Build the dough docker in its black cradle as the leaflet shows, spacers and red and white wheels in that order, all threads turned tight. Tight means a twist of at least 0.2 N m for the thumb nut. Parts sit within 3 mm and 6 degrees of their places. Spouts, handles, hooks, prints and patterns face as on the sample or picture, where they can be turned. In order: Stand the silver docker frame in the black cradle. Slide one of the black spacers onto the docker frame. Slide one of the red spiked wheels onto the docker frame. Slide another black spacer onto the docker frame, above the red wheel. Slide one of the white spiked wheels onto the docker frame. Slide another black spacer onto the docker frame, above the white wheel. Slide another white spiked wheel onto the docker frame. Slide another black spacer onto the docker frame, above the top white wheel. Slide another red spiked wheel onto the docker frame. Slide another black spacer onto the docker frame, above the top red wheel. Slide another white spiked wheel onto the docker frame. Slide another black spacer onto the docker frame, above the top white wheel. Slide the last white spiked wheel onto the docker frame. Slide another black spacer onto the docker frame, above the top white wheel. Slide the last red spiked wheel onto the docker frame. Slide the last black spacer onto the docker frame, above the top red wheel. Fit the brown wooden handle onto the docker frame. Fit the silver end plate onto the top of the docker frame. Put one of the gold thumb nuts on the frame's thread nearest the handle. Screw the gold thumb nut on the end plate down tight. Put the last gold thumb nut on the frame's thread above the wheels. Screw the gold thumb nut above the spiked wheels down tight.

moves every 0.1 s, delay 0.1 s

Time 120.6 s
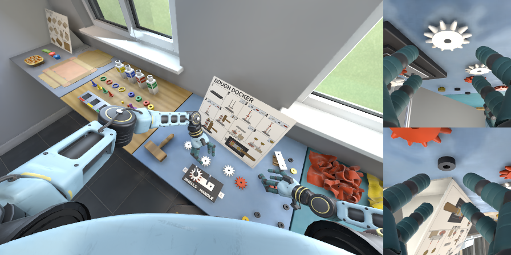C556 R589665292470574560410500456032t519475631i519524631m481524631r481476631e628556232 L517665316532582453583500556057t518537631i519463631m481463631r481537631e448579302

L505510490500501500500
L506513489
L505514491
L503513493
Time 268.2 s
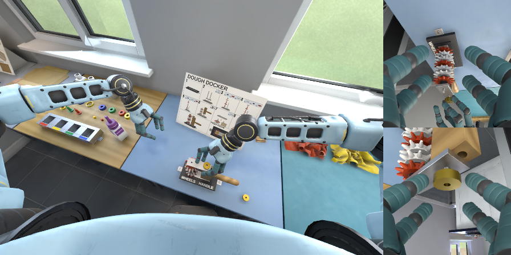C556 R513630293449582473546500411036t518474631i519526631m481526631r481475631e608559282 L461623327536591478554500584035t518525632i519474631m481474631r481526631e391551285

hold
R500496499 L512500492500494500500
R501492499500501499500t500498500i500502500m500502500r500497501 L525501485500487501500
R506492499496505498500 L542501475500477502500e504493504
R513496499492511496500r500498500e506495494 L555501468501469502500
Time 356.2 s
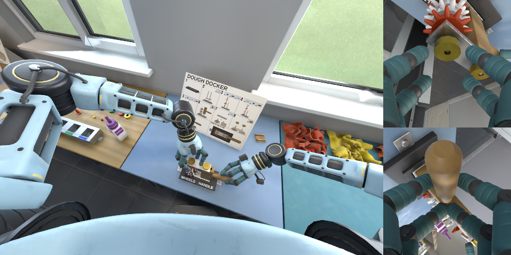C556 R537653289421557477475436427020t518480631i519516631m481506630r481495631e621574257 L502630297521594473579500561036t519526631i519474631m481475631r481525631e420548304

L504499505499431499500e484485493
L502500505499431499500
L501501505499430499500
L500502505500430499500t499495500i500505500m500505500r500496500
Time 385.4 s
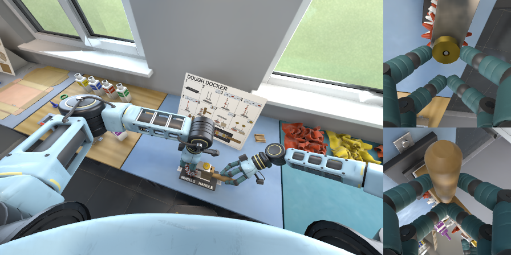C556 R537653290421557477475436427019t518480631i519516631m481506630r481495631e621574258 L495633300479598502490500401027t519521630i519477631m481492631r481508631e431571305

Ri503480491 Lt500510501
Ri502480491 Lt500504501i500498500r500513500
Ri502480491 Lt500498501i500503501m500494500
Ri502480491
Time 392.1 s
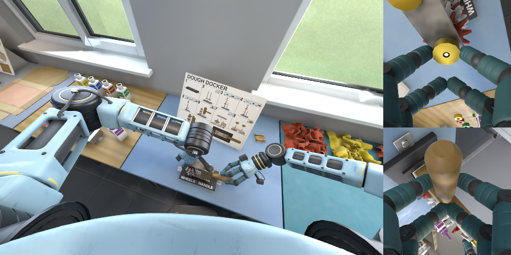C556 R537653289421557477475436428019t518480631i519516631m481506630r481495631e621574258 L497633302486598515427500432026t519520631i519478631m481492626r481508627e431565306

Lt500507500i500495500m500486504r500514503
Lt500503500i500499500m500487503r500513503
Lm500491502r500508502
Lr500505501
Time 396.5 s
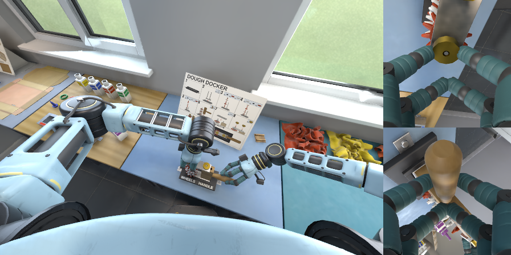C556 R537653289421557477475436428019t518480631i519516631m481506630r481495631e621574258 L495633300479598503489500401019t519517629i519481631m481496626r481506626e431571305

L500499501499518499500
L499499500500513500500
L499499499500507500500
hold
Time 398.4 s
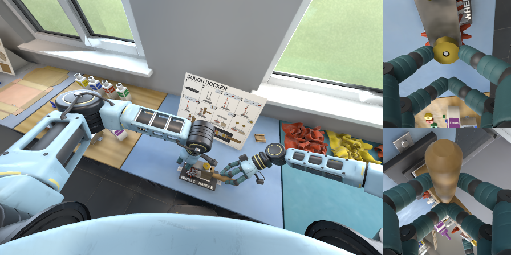C556 R537653289421557477475436427019t519480631i519516631m481506630r481495631e621574258 L496633301482598511449500414023t520518630i519479631m481495626r481508627e431568306

Lt499508501i500494500m500486503r500512503
Lt499506501m500484504r500514503
Lt499503501i500498500m500486504r500512503
Lm500491502r500508502
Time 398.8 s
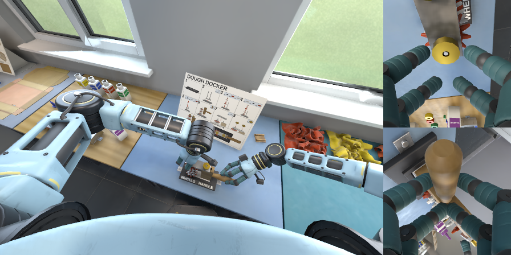C556 R537653289421557477475436427019t519480631i519516631m481506630r481495631e621574258 L496633301482598511449500414036t519526630i519474631m481482629r481519629e431568306

Lm500495501
Lr500503501
hold
Lm500499500
hold
L499499499
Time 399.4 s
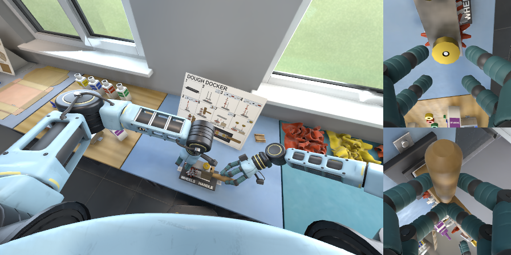C556 R537653289421557477475436427019t519480631i519516631m481506630r481495631e621574258 L496633301482598511449500414036t519526631i519474631m481475631r481525631e431568306

L499494499
L500489499501499501500
L506485496502495503500
L513485492503489505500e528492504
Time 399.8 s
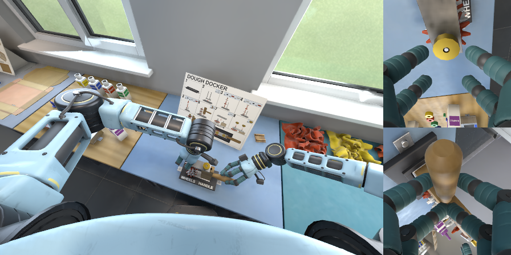C556 R537653289421557477475436427019t519480631i519516631m481506630r481495631e621574258 L497630301480597511450500413036t519526631i519474631m481475631r481525631e433567306

L524488487503481507500e545488504
L531493484503475509500e556483502
L532498483503474509500e556484498
L527502485502477507500e547488495
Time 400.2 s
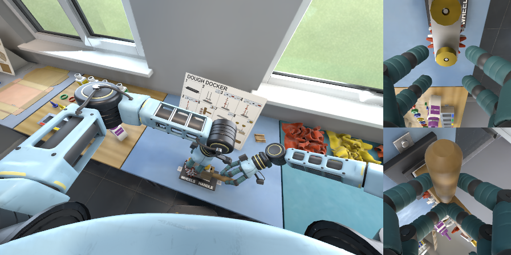C556 R537653289421557477475436427019t519480631i519516631m481506630r481495631e620574258 L506627297468594508474499403036t519526631i519474631m481475631r481525631e450562307

L518507490502484504500e530494495
L509511494501491502500
L503512497
L500510499
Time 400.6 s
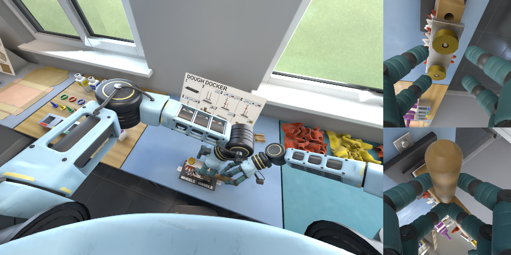C556 R537653289421557477475436427019t519480631i519516631m481506630r481495631e620574258 L511630294463593504489500401036t519526631i519474631m481475631r481525631e458561306

L499506499
L499503499
hold
hold
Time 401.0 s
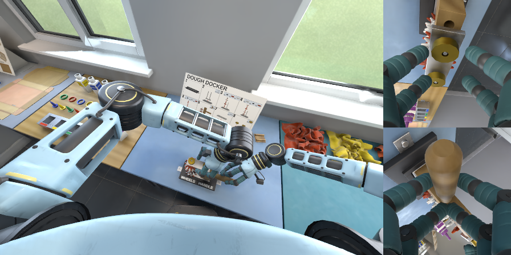C556 R537653289421557477475436427019t519480631i519516631m481506630r481495631e620574258 L511632294463593504489500401036t519526631i519474631m481475631r481525631e459562306

hold
Rt499512496i501481492 L499499500t500499500i500504499m500503500r500497499
Ri501481492 Lt500495499i500509498m500508498r500492498
Ri501481492 L499500500t500496500i500505500m500504500r500495500
Ri501481492 L499500500t500496501i500504501m500504501r500496501
Ri501481492 Lt500497501i500498501m500503501r500497501
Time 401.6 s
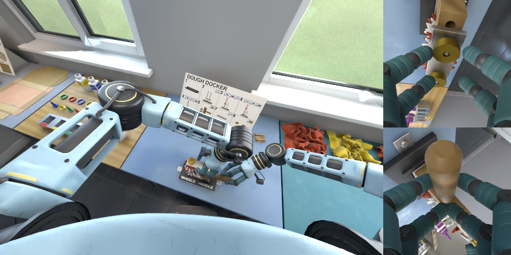C556 R537653289421557477475436428019t518480631i519516631m481506630r481495631e620574258 L511632295463593504489500401027t519522630i519478631m481480630r481520630e458562305

Ri501481492 Lt500496500
Ri501481492 Lt500498499i500505499m500502499r500497499
Ri501481492 Lt500495498i500510497m500506497r500493497
Ri501481492 Lt500496498m500505498r500495498
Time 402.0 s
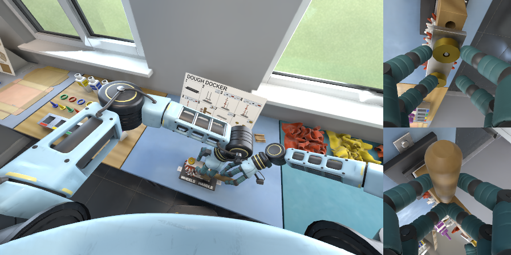C556 R537653290421557477475436428019t518480631i519516631m481506630r481495631e620574258 L511632295463593504489500401025t519520631i519478631m481483631r481517631e458562306

Ri501481492 Lt500495499m500505499r500495499
Ri501481492
Ri501481492 Li500508498
Ri501481492 Li500509498
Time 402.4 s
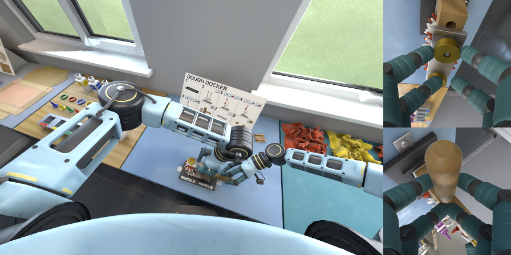C556 R537653289421557477475436428019t518480631i519516631m481506630r481495631e620574258 L511632295463593504489500401024t519520631i519479631m481489629r481511629e458562305

Ri501481492 Lt500494498m500501499r500499499
Ri501481492
Lt500492497i500513496m500505498r500495498
Lt500484494i500524490m500515493r500485493
Lt500477489i500536481m500525485r500475485
Lt500475488i500538478m500523485r500477485
Lt499475488i500539478m500523485r500477485
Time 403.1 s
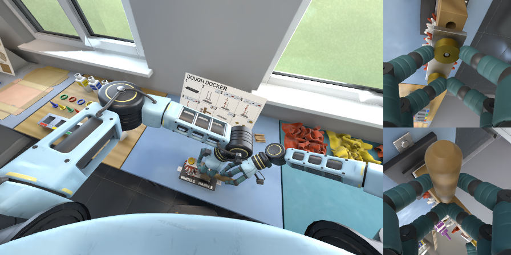C556 R537653289421557477475436428019t518480631i519516631m481506630r481495631e620574258 L511632295463593504489500401021t519518630i519481631m481495626r481505626e458562305

L498499499500501500500t499477490i500536481m500520488r500480488
L498499499500504500500t500483494i500528488m500513494r500488494
L498499500500511500500t500480491i500532483m500517490r500483490
L499499501500519500500t500476489i500537479m500521486r500479486
L499499502500524500500t499473487i500540475m500525482r500475482
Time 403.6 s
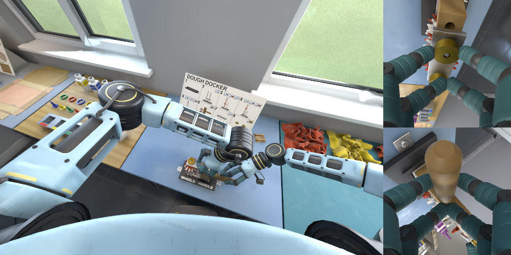C556 R537653289421557477475436428019t518480631i519516631m481506630r481495631e620574258 L511632295463593507481500402021t519518630i519481631m481494627r481505627e459561305

L499499502500525500500t499471485i500544471m500528479r500472479
L499499501500518500500t499469482i500547466m500531475r500469474
hold
Lt499470483
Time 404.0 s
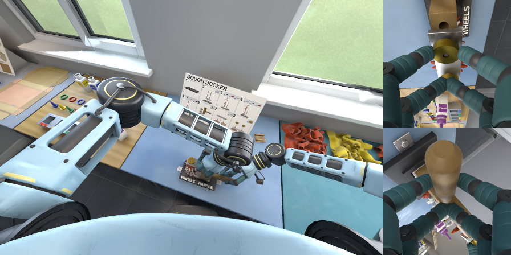C556 R537653290421557477475436428019t518480631i519516631m481506630r481495631e620574258 L511632296466593516457500410019t519517629i519481631m481495626r481505626e459559306

Li500547465
L499499499
L499499499500502500500
L499499500500507500500
L499499500500512500500
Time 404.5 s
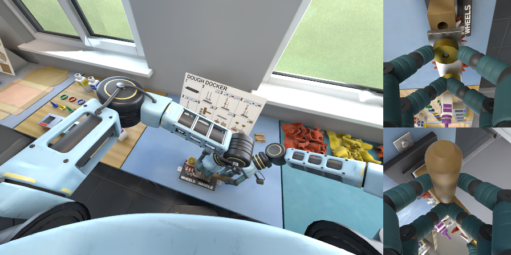C556 R537653289421557477475436428019t518480631i519516631m481506630r481495631e620574258 L512632296467593517454500411019t519516629i519481631m481495626r481504626e459559306

L500499501500516500500
L500499500500516500500
L500499500500512500500
hold
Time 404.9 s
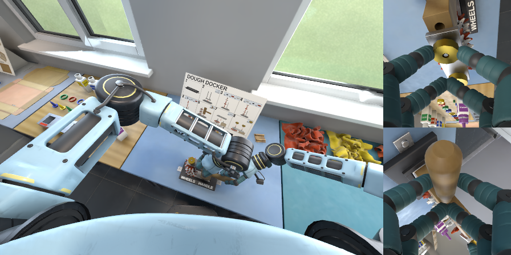C556 R537653289421557477475436428019t518480631i519516631m481506630r481495631e620574258 L512632297470593523440500420019t519516629i519481631m481495626r481504626e459558306

L499499499
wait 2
Rt500506498i500490497m500491496r500509496 Lt500484493i500528486m500517489r500483489
Rt500499500i500499500m500499500r500499500 Lt499500500i500501500m500501500r500501500
Rt500498500i500502500m500502500r500498500 Lt500502500i500498500m500498500r500502500
Rt500496500i500504500m500504500r500496500 Lt500504500i500496500m500496500r500503500
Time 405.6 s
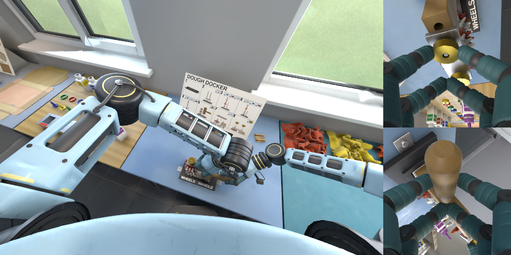C556 R537653289421557477475436428022t518479631i519517631m481506631r481493631e620574258 L512632297470593523439500421022t519518629i519479632m481494627r481506627e459557306

Rt500490500i500511500m500516500r500485500 Lt500508501i500493500m500487502r500512502
Rt500488500i500513500m500520500r500480500 Lt499509501m500485503r500515503
Rt500494500i500508500m500517500r500483500 Li500497499m500486503r500514503
Rt500501500m500510500 Lt500501500m500491502r500510502
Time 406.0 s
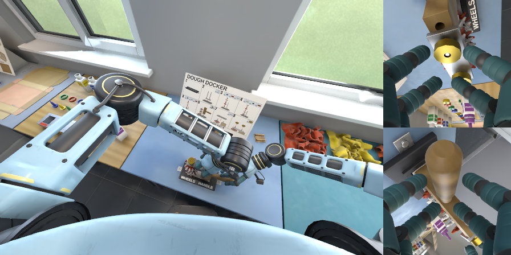C556 R537653289421557477475436428043t518468631i519527631m481522631r481478632e620574258 L512632297470593523438500421037t519526630i519473632m481482629r481518629e459557306

Lt500499500m500494501
Rr500498500 Lr500504501
Lt500499501m500498501
Rm500501500
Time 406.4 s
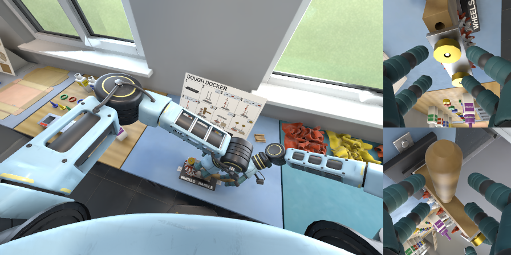C556 R537653289421557477475436427042t518471631i519529631m481528631r481472631e620574258 L512632297470593523438500421036t519526631i519473631m481474631r481526631e459557306

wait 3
L499495499
Ri500498500m500499500r500502500 L498490500500499500500i500501501r500499500
R502496501t500504499i500493498m500493498r500507498 L496485502500491500500
R505492504t500504500i500497500m500497500r500502500 L493484506500481500500
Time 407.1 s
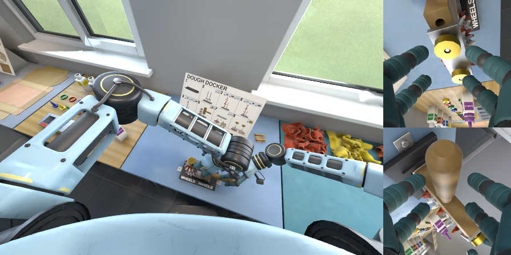C556 R537653290421557477475436428039t518472631i519527631m481527631r481474631e620573258 L512629297470593522441500420036t519526631i519474631m481474631r481526631e458556306

R508486509501499498500t500504500i500494499m500494499r500506499 L488486511500466500500
R508480515503498496500t500499500i500500501m500501500r500500501 L484490516500452500500
R503473523507494491500t501500500i500501500m500501500r500499500 L480494520500441501500
R497468532511491486500 L477497522500435502500
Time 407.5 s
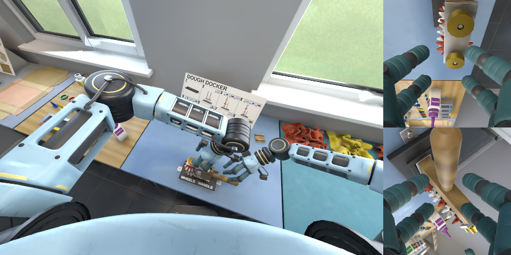C556 R540647295424561477474439425034t518474631i519524631m481524630r481476631e621570258 L507625302463593504488500401035t519526631i519474631m481474631r481525631e453557307

R489462540518486481500m500501501r500498500 L476498523500433502500
R483459546524483478500i500501500 L475498523500432501500
R479457549530481479500 L475498523500432501500
R479458549532481482500 L474498522499432501500
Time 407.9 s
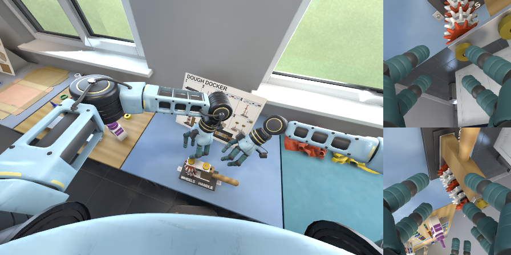C556 R536634310445582483479468408035t519474631i519525631m481526631r481475631e618564268 L499625309471592474565499424035t519526631i519474631m481474631r481525631e441560308

R482463541529483487500t499500500 L474498521499432501500
R486471531523487491500 L474497521499432501500
R491483518514492496500 L474497521499432501500
L474497520499432500500
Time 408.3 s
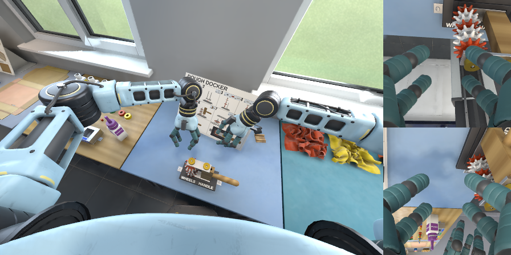C556 R531623323458591501494498400035t518474631i519525631m481526631r481475631e614560275 L491624316499591459600500497035t519526631i519474631m481474631r481525631e424562305

R499498501503499500500 L474498520499432500500
R500499499501500500500 L475498519498434500500
L479498516498443499500
L484498512499456499500
